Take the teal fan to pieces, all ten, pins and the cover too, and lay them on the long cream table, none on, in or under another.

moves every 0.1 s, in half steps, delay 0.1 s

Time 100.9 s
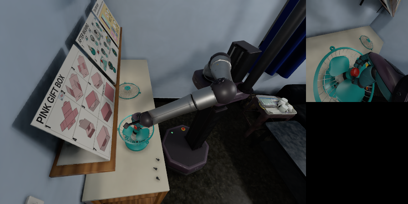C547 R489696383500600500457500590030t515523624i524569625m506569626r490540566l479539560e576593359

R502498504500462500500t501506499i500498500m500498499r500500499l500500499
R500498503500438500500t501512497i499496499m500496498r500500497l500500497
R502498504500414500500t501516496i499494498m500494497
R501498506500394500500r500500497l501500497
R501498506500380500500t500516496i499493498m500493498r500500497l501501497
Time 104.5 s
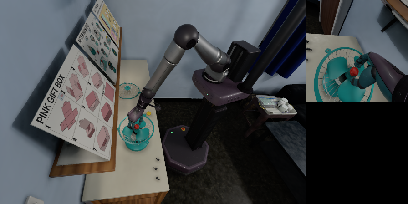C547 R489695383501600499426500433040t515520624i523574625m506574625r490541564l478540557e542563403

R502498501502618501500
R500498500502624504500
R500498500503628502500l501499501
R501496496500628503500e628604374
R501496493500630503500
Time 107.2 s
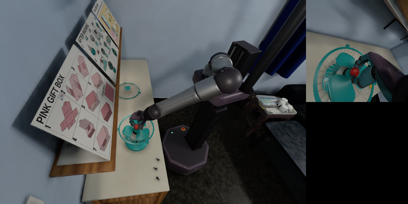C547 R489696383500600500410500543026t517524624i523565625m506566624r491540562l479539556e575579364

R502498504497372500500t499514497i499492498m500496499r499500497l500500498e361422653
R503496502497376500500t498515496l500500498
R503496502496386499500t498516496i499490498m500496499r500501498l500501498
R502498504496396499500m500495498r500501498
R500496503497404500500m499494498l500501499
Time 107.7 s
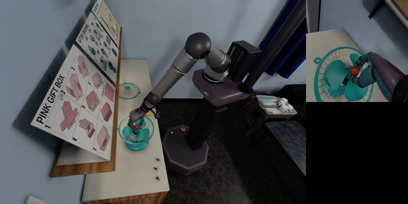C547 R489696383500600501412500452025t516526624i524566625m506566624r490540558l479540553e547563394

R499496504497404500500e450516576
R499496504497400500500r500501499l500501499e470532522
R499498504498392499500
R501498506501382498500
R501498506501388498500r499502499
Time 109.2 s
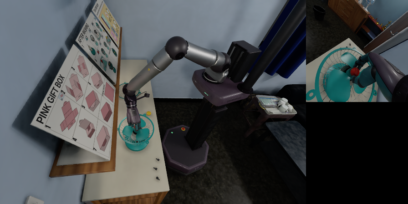C547 R489695383501600500528500404026t514525624i524566626m506567625r490543556l478542551e533575407

R499496504500566500500t500493500i500509500m500506500r500499502l500499501
R499496502500590500500t501496500i499509499m500506500r500498504l500499504
R502498501500604500500i500505499m500504500r501497505l500499503
R502498501500606500500r500499506l501499505e519454518
R503500502500604500500i500499500r500499503
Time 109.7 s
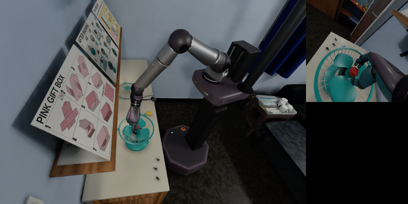C547 R489694383501600499478499402040t514520624i524575625m506574625r490541559l478541554e536567408

R503500505503600500500m501500500r500500502l500500503e536476457
R506502505503596500500r500500502l500500502e561494397
R503500502502600501500r500500502e582508361
R503498500500606503500r500500502
R499498502502616501500r500500502l501500501
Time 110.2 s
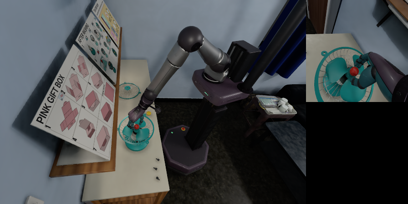C547 R489695383501600500416501445040t515520624i524574625m507574625r490540564l478540558e545563397

R500498503502624501500
R500498500502628501500
R501496496502630504500l500499501e634606369
R501496493502630504500
R499496494503630502500
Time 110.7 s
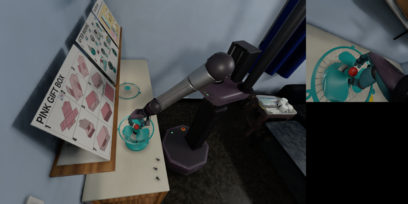C547 R489695384501600499406502534040t515520624i524574625m507574625r490540566l479540559e571575368

R501498496502614501500
R500500497502588501500
R500502500502554501500
R500500500502526501500
hold
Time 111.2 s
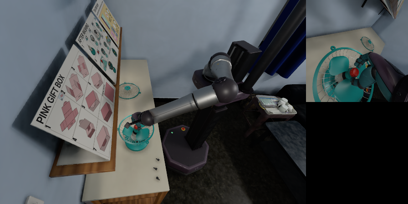C547 R489695383499600500457500590040t515520624i524574625m507574625r490540566l479539560e577592359

hold
R500500503
hold
hold
R500498503500498500500t500504500i500495500m500495500
R500498503500494500500
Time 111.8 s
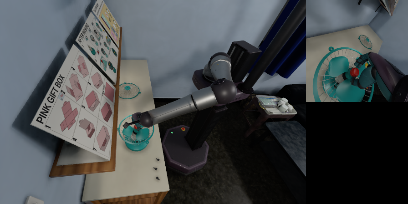C547 R489695383499600500460499592040t515520624i524574625m507574625r490540566l479539560e576593359

R500498503500492500500i500495500m500495500
R502498501498488499500t500503500i500495500m500495500
R502498501500478500500t500499500i500495500m500495500
R500498503500462500500t500502500i500499500m500499500
R502498504500438500500t501507499i500499499m499499499r500500498l500500498
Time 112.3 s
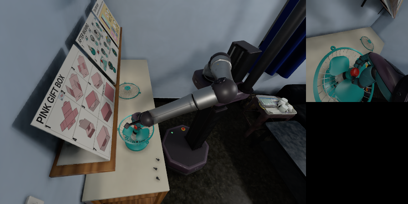C547 R489695383500600500453500588029t515523624i524567625m507567625r490540566l479539560e577592359

R500498503500414500500t501514497i499496498m499496498r500500497l501500497
R502498504500394500500t501516496i499494498m499494497
R501498506500380500500t500516496i499493499m500493498r500500497l501501497
R499498507500372500500r500500497
R501498506499370502500t499515496l501500498
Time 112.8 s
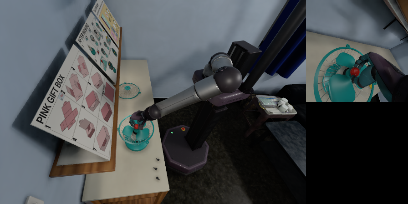C547 R489696383500600501410500543024t517526624i523566625m506565624r490540563l479539557e574579364

R502496504497372500500r500500497l500500498e361424653
R502496504497376500500t497516496l500500498
R502496504496386499500
R502498504496398499500t497515496i499493498r500501498l500501498
R499496504497404500500
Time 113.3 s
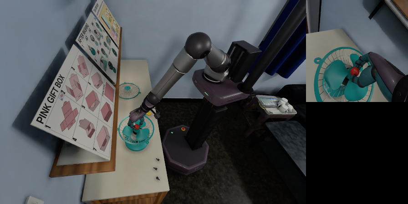C547 R489695383500600501412500452024t516526624i523566625m506566625r490540559l479540553e547563394

R498496503497404500500e452516574
R498496503499400502500m500493497r500501498l500501499e470532522
R499498504500392500500
R499498504501384498500
R499496507501388498500m500494498r499502499
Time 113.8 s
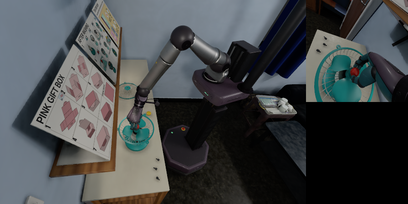C547 R489695382499600499469499405024t515526624i523565625m506565625r490542556l478541551e536566409

R499494507501410498500
R499494507501442498500
R501494506501472498500
R499496504
R499498504500498500500t502514496m500492497
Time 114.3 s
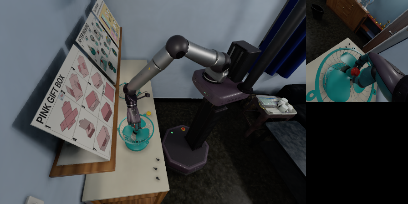C547 R489695383500600500529500404024t513526624i523565625m506566625r490543556l478541551e533575407

hold
hold
R500496503500504500500
R500492503500508500500
R500486503500514500500
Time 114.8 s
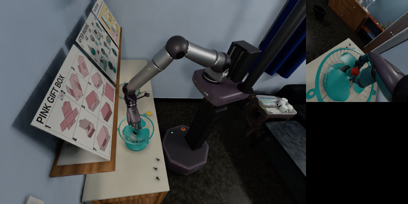C547 R489694383501600500529500404024t514527624i524566625m506566625r490543556l478541551e533575407

R500480503500518500500
R502478501500522500500
R502478501500524500500t503514497
R503482500500520500500
R502486501500514500500
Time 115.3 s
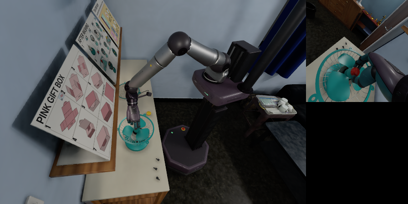C547 R489691383501600500516500401024t514527624i524565625m506566625r490543556l478541551e535570407

R502492501
hold
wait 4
R503498500
hold
hold
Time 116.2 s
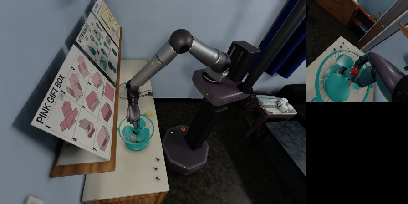C547 R489689383501600500510500400024t516526624i524565625m506566625r490543556l478541551e536568407

hold
Rt500514496
hold
R502498504499502502500
R504496508500506500500
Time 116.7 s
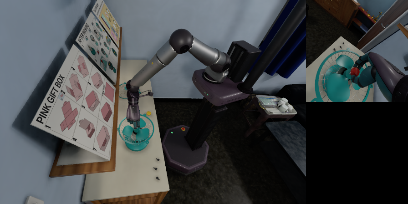C547 R489689383501600500510500400024t515526624i524565625m506566625r490543556l478541551e536568407

R509492515500512500500
R514486524500522500500
R520482533500530500500
R523478541500538500500
R527480547500542500500
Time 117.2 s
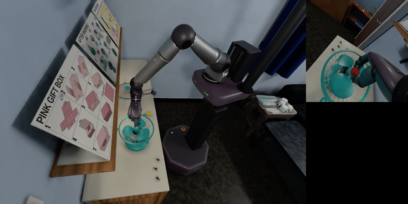C547 R491687387501600500496500400024t515526624i523565625m506566625r490543556l478541551e538564409

R527482549500544500500
R528484548500544500500
R528486548500546500500
R527490549500546500500
R529494551502546501500
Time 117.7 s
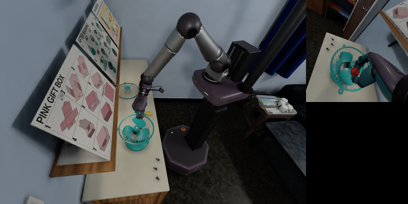C547 R497683397501600499463500407024t515526624i523565625m506566625r490543556l478541551e542555415

R530498549502544501500
R528502548500544500500
R528508548500546500500
R527514549500546500500
R530520549500546500500
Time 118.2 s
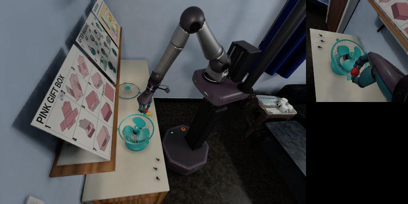C547 R503684408500600499433500426024t515526624i523565625m506566625r490543556l478541551e545550418

R530526549500544500500
R528534548500544500500
R527548549503546500500
R527562549503546500500
R528580548502544501500
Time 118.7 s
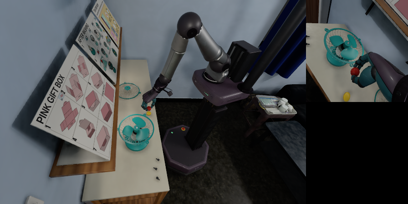C547 R509692418500600499412500453024t515526624i523565625m506566625r490543556l478541551e543554415

R527598547500542500500
R523614539500536500500
R518622532500528500500
R515622522502520501500e456638481
R510614516502514501500e468628485
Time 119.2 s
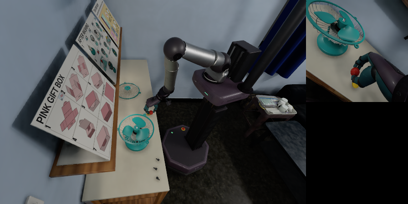C547 R513715427501600499402500478024t515526624i523565625m506566625r490543556l478541551e531578409

R508598509e479608491
R503580505500504500500e488586493
R502558504e494562495
R502540501e498546496
R502528501e497528500
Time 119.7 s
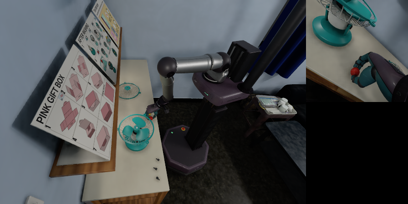C547 R514734428501600500401501483024t515526624i523565625m506566625r490543556l478541551e526600407

R502522501
hold
hold
hold
Rt501511497i499494498m500495498
R502498501t500504499i500498499m500498499
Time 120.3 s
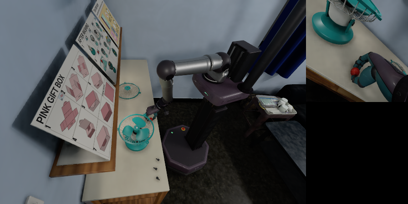C547 R514737428500600500401500483024t515526624i523565625m506566625r490543556l478541551e526605407

Rt500499500i500501500m500501500
R502494501t500497500i500504500m500503500
R502484501t500495500i500505500m500505500
R502472501t500490500i500512500m500512500r500498504l500499502
R502460501t500492500i500509500m500509500r500499503l501498505
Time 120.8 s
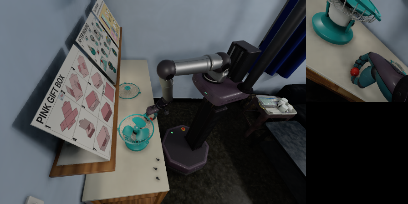C547 R514736428500600500401500483031t515523624i524569625m506569625r490543556l478541551e526604407

R500452500t500495500r500498507l500499504
R500438500499502502500m500501500r500500504
R500424497r500499503l500500502
R498404493r500500502
R494388488r500500502
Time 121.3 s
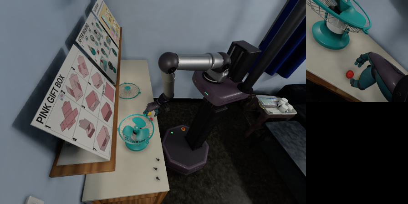C547 R514725428500600499401500484047t515516624i524578625m506578625r490541562l478540556e527592407

R488380480498500499500r500500502l500500502
R482380471497502500500r500500502e562364503
R475386457494502501500e571374500
R467396441494504501500r500499501l501500501
R457414425493504499500r500499501
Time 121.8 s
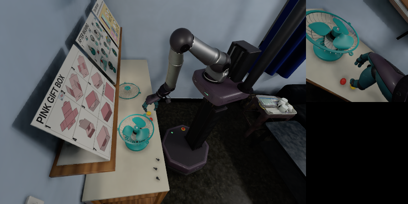C547 R511700423499600498401499485047t515516624i524578625m506578625r490541565l478540558e538565407

R450432412492506501500
R444456403489506501500l500499501
R441478397489506501500
R443500401490506503500
R448514408492506501500
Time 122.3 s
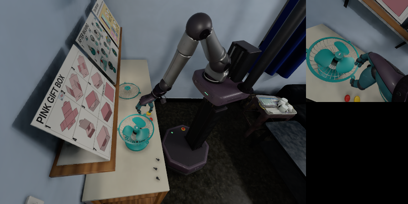C547 R500687403499600491401498489047t515516624i524578625m506578625r490540566l478539560e550552404

R455522424493506502500
R464524439493504502500
R475522457
R484516472
R493512487497500500500
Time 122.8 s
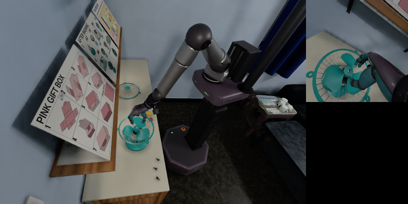C547 R490691386498599486400497493047t515516624i524578625m506578625r490540566l478539560e550559396

R497506498
hold
hold
hold
R500510503
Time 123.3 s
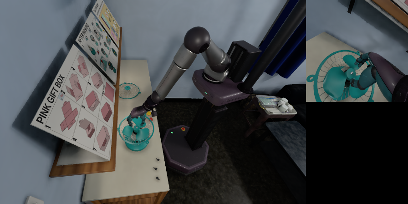C547 R489693384497599485400496493047t515516624i524578625m506578625r490540566l478539560e549561395

R500522503
R500532503
R502532501500504500500
R503526502500516500500
R504518501500528500500
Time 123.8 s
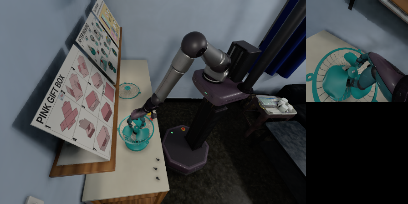C547 R489698384497599485400497494047t515516624i524578625m506578625r490540566l478539560e547565394

R503510502500538500500
R504506501502542501500
R503504502502542501500
R504504501502540501500
R502502501500528500500
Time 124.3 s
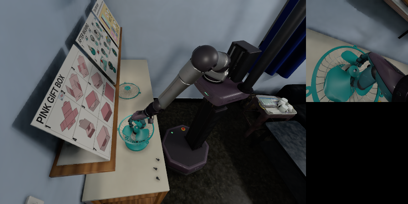C547 R490701384493599487403497522047t515516624i524578625m506578625r490540566l478539560e556571379

hold
R500498503
hold
hold
Rt500506500i500495500m500495500
Rt500512500i500489500m500489500
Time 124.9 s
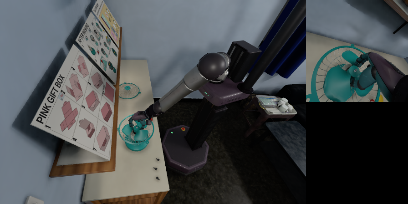C547 R490701384492599488405497531047t515516624i524578625m506578625r490540566l478539560e562574373

Rm500489500
Rt500503500i500490500m500490500
Rt501502500i499501500m500502500l501500499
Rt502507498i499499499m500503499r500500497l501501498
Rt503512498i499499499m500502499l501501497
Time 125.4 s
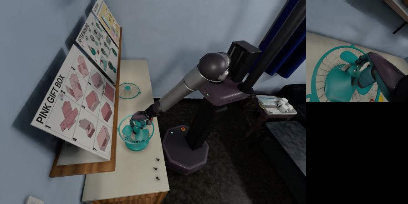C547 R489701384492599488405496531033t514520625i524570626m506567625r490540566l478539560e562574373

Rt502510498m500499499r500500497
Rt502511498i499493499m500495499r500500497l501500497
R499496502r500500497
R499492502l500500498
R499486502t502511498r500500497l500500498
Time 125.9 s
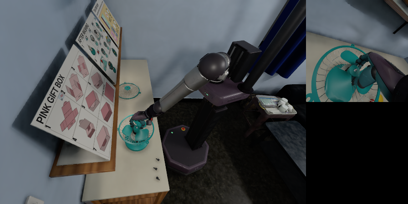C547 R490701384492599488405497531032t514523624i523571625m506568624r490540562l479540556e562574373

R500480503m500498500l500500498
R500472503r500501497l500501498
R500466503
R500462503
R500460503m500498499r500501499l500501498
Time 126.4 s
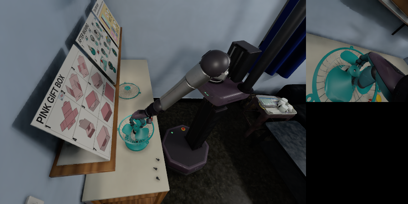C547 R490697384492599488405496531031t514523624i523571625m506567625r490540558l478540553e564571373

R500462503
R500466503
R500472503r500501499
R502480501
R502488501
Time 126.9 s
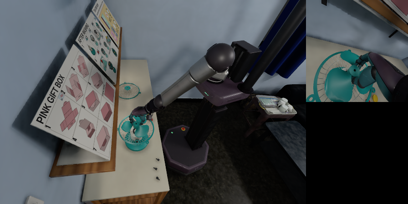C547 R489689384492599488405496531031t514523624i523571625m506568625r490541557l478541551e567565375

Rr499501499
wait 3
R502498504
hold
hold
R501494518500502500500
R500488538500504500500
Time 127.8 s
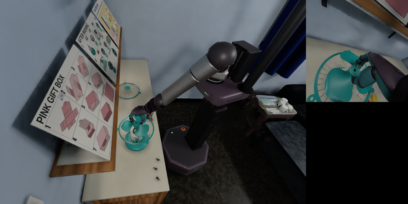C547 R490688384492599488405497531031t514523624i523571625m506568625r490543556l478541551e568564375

R499486568499510502500
R498488593499512502500
R498494616500516500500
R496496627500518500500
R497500636500520500500
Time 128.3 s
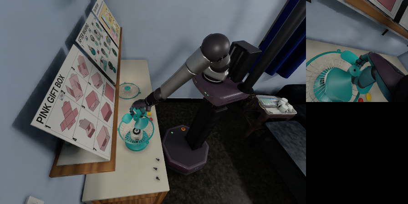C547 R489686399491599488407496538031t514523624i523571625m506568625r490543556l478541551e561560383

R498502638500520500500e439490577
R499504640500520500500e440494580
R499506637500520500500e441498584
R499506637500520500500e445500589
R498508638500520500500e448504592
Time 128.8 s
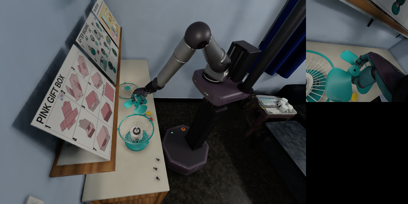C547 R488687428489599490414496551031t514523624i523571625m506568625r490543556l478541551e548557400

R498510638500520500500e452508592
R499510637500520500500e457510593
R499512637500520500500e461514594
R499512637500520500500e467516596
R497514636500520500500e470520596
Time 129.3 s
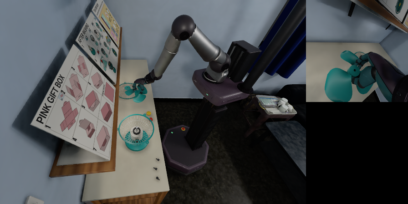C547 R486689458488599491423496564031t514523624i523571625m506568625r490543556l478541551e537558421

R497516636500520500500e476522595
R497518636500520500500e478526595
R500520635500520500500e482530593
R499520634502518501500e487532591
R500522632502518501500e489536591
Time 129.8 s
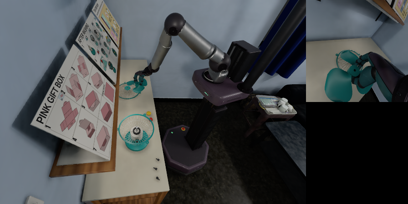C547 R485693488488599493433497575031t514523624i523571625m506568625r490543556l478541551e532563442

R499522634502520501500e493540589
R500524632500520500500e497542587
R500528632500520500500e500548587
R500532630502518501500e501554582
R500534630502520501500e504560579
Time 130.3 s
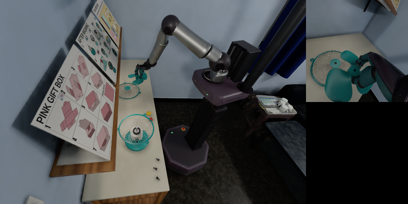C547 R484699517487599495445497583031t514523624i523571625m506568625r490543556l478541551e530572462

R498538628502518501500e506566576
R499542627502518501500e509574576
R499548624502518501500e510584571
R500556620500518500500e512594566
R499562614499518502500
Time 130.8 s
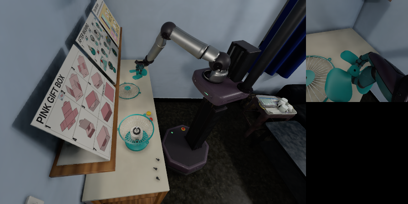C547 R483708545486599497457496590031t514523624i523571625m506568625r490543556l478541551e532587480

R501572602502516501500
R500578587502514501500
R500578561502510501500
R500570538
R501554518
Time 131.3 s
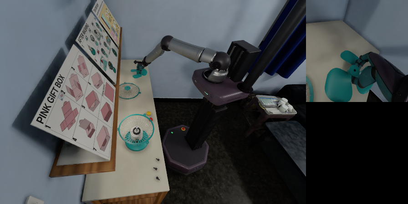C547 R482724567486599498467497594031t514523624i523571625m506568625r490543556l478541551e535611491

R501540506
R502528501
R503522500
hold
hold
